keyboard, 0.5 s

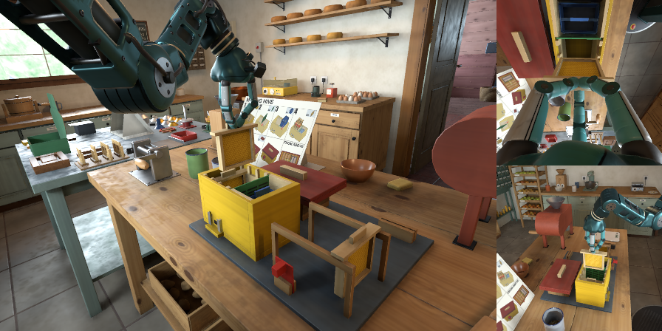R -39 137 651, -4 100 4, -99 -3 -15, 4, tips 0 -8 151, 6 4 152, -14 8 153. Base. Camera 429, -2 36 93, 100 6 0

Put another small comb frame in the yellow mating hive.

> a5 f10 w6 x4
